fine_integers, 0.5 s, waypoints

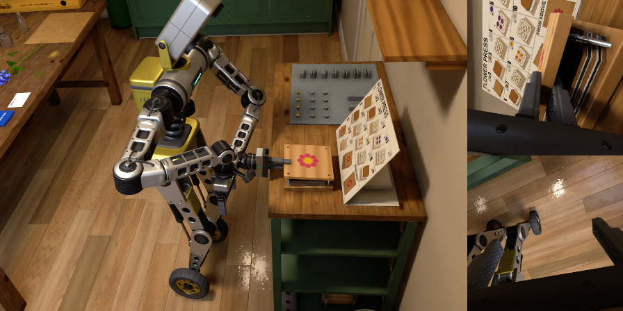R 300 -340 124, 0 0 -100, 0 -100 0, 110. L 459 -83 73, 99 16 -6, -6 -1 -100, 12. Base. Camera 667 -1326 1253, -24 71 -67, 96 25 -8
29998,-33987,12384,-31408,13,6,11000,45873,-8250,7301,-13258,11306,-10659,1181,0,0,0

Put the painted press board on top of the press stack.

30030,-33924,12405,-31407,13,6,11000,45821,-8244,6935,-13281,11198,-10637,0,0,0,-8
